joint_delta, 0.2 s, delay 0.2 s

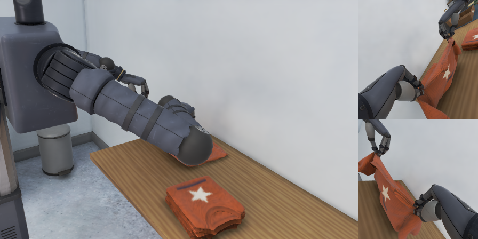R joints 56 49 -81 118 15 -44 59, 531 -79 217, 32 19 -93, 79 49 37, 0, tips 14 40 125, 22 52 126, 4 51 126, -13 47 121, -28 49 109. L joints 46 67 -67 111 62 -22 6, 534 205 219, 27 -23 -93, -70 61 -36, 0, tips 15 -38 126, 21 -51 126, 4 -46 125, -13 -47 121, -28 -49 109. Torso joints 802. Base. Camera -174 -947 769, 57 70 -43, 79 -60 6

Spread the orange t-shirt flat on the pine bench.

R467512474528485491494501t506534483i497479490m501491495r500500500l500501500 L429517510542398493570500t504463481i498521490m501508495r500500500l500499500 B500500500
